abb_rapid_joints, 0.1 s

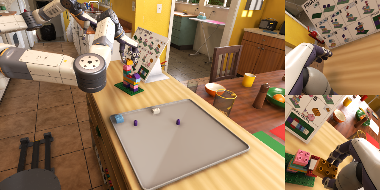R joints 78 50 -60 99 52 -92 56, 627 -290 190, 1 0 -100, 95 -30 1, 27, tips 15 25 125, 24 67 125, 6 67 125, -10 43 56, -22 42 51. L joints 90 18 -67 88 55 -97 60, 624 32 248, 0 0 -100, -100 0 0, 96, tips 15 12 123, 21 -106 124, 4 -106 125, -13 -107 122, -28 -104 102. Torso joints 706. Camera 29 -944 495, 64 59 -50, 69 -72 4
T_ROB_R: MoveAbsJ [77.7,49.6,-59.6,98.8,52.0,-92.5,56.3], vmax, fine, tool0;
T_ROB_R: g_MoveTo 26.8;
T_ROB_R: Set_thumb [15.0,25.3,124.5];
T_ROB_R: Set_index [23.7,66.8,125.4];
T_ROB_R: Set_middle [6.1,67.3,125.4];
T_ROB_R: Set_ring [-10.1,43.1,56.0];
T_ROB_R: Set_little [-22.0,41.7,51.1];
T_ROB_L: MoveAbsJ [90.2,18.3,-66.5,88.0,54.7,-97.3,60.0], vmax, fine, tool0;
T_ROB_L: g_MoveTo 96.0;
T_ROB_L: Set_thumb [15.1,12.0,123.1];
T_ROB_L: Set_index [21.1,-105.7,124.2];
T_ROB_L: Set_middle [4.0,-106.2,125.3];
T_ROB_L: Set_ring [-12.5,-106.9,121.6];
T_ROB_L: Set_little [-28.1,-104.4,102.2];
Set_torso [706.0];

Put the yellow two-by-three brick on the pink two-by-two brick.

T_ROB_R: MoveAbsJ [77.6,44.7,-60.1,93.7,53.1,-86.9,47.8], vmax, fine, tool0;
T_ROB_R: g_MoveTo 12.2;
T_ROB_R: Set_thumb [16.9,40.4,120.9];
T_ROB_R: Set_index [22.7,58.1,122.9];
T_ROB_R: Set_middle [5.8,60.6,123.3];
T_ROB_R: Set_ring [-10.2,43.3,55.7];
T_ROB_R: Set_little [-21.6,41.7,51.3];
T_ROB_L: MoveAbsJ [90.2,18.3,-66.5,87.9,54.7,-97.3,60.0], vmax, fine, tool0;
